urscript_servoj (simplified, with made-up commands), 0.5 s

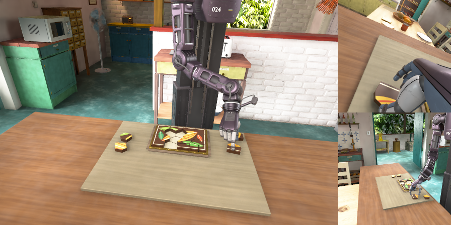R joints 6 1 -33 79 -31 -61 86, 454 -27 47, 16 21 -97, 80 -61 0, 34, tips 13 7 104, 13 71 105, 6 37 62, -9 33 56, -18 34 49. Torso joints 926. Base. Camera 1005 -397 497, -86 18 -48, 19 98 4
servoj([0.1008, 0.0123, -0.5792, 1.3846, -0.5328, -1.0681, 1.4967])
rq_move(146)
set_thumb([0.013, 0.007, 0.104])
set_index([0.013, 0.071, 0.105])
set_middle([0.006, 0.037, 0.062])
set_ring([-0.009, 0.033, 0.056])
set_little([-0.018, 0.034, 0.049])
set_torso([0.926])
set_base([0.000, 0.000, 0.0000])

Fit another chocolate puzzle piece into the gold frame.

servoj([0.1100, 0.0042, -0.5804, 1.3096, -0.5502, -1.0096, 1.5275])
rq_move(161)
set_thumb([0.013, 0.013, 0.104])
set_index([0.013, 0.066, 0.105])
set_ring([-0.009, 0.034, 0.055])
set_little([-0.017, 0.033, 0.050])
set_base([0.000, 0.000, 0.0001])
